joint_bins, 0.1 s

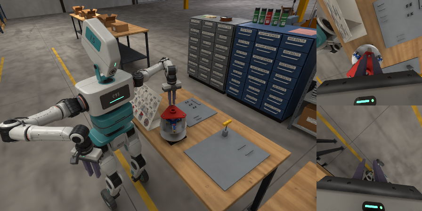R joints 128 66 -121 113 -75 89 -77, 399 -328 1028, 0 0 -100, -86 -50 0, 30. L joints 76 98 -57 136 -75 102 -163, 263 375 1033, 0 0 -100, 40 92 0, 19. Torso joints 385. Base. Camera 1042 -475 1789, -61 56 -56, 70 72 -5

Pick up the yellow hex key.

128 128 128 128 128 128 128 60 132 124 135 125 134 137 130 37 128 128 128 128
